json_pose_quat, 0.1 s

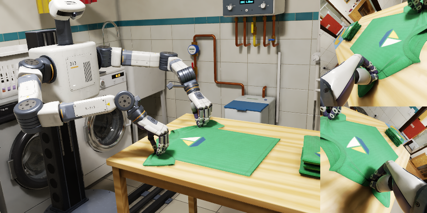R 663 -169 816, 1 0 -100, 91 42 1, 0, tips 14 38 125, 22 50 126, 4 49 126, -13 47 121, -27 49 109. L 666 141 816, 0 0 -100, -90 43 0, 0, tips 15 -40 125, 21 -54 126, 6 -53 126, -12 -47 122, -28 -48 109. Base. Camera 1318 -1086 1314, -55 79 -28, 83 55 -7
{"right": {"position": [0.663, -0.169, 0.816], "rotation": [0.002, 0.537, 0.843, 0.002], "gripper": 0.000, "thumb": [0.014, 0.038, 0.125], "index": [0.022, 0.050, 0.126], "middle": [0.004, 0.049, 0.126], "ring": [-0.013, 0.047, 0.121], "little": [-0.027, 0.049, 0.109]}, "left": {"position": [0.666, 0.141, 0.816], "rotation": [0.000, 0.535, -0.845, 0.002], "gripper": 0.000, "thumb": [0.015, -0.040, 0.125], "index": [0.021, -0.054, 0.126], "middle": [0.006, -0.053, 0.126], "ring": [-0.012, -0.047, 0.122], "little": [-0.028, -0.048, 0.109]}, "base": [0.000, 0.000, 0.000]}

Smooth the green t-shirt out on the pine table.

{"right": {"position": [0.663, -0.169, 0.814], "rotation": [0.001, 0.539, 0.842, 0.001], "thumb": [0.020, 0.077, 0.105], "index": [0.018, 0.028, 0.114], "middle": [0.005, 0.037, 0.119], "ring": [-0.012, 0.047, 0.121]}, "left": {"position": [0.666, 0.142, 0.813], "rotation": [0.001, 0.537, -0.843, 0.001], "thumb": [0.020, -0.079, 0.105], "index": [0.019, -0.034, 0.116], "middle": [0.005, -0.041, 0.120], "little": [-0.027, -0.048, 0.109]}}
